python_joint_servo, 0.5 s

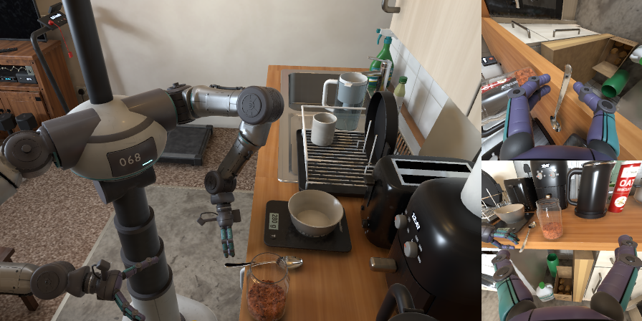R joints 43 67 113 122 17 2 -43, 359 -102 132, 61 77 -18, 79 -62 1, 83, tips 0 -64 87, 8 63 88, -8 63 88. L joints 111 21 16 133 -13 56 -47, 311 113 25, 64 -34 -69, -53 45 -71, 26, tips 0 19 96, 8 -18 97, -8 -18 97. Torso joints 423. Camera 761 -213 698, -63 51 -59, 63 78 0
right.servo_j([0.747, 1.164, 1.971, 2.129, 0.301, 0.040, -0.758])
right.gripper.move(0.083)
right.move_thumb(0.000, -0.064, 0.087)
right.move_index(0.008, 0.063, 0.088)
right.move_middle(-0.008, 0.063, 0.088)
left.servo_j([1.937, 0.368, 0.272, 2.328, -0.228, 0.978, -0.818])
left.gripper.move(0.026)
left.move_thumb(0.000, 0.019, 0.096)
left.move_index(0.008, -0.018, 0.097)
left.move_middle(-0.008, -0.018, 0.097)
torso.move(0.423)

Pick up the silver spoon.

right.move_thumb(0.000, -0.063, 0.087)
left.servo_j([1.621, 0.494, 0.270, 2.197, -0.715, 1.324, -0.782])
left.move_thumb(0.000, 0.020, 0.096)
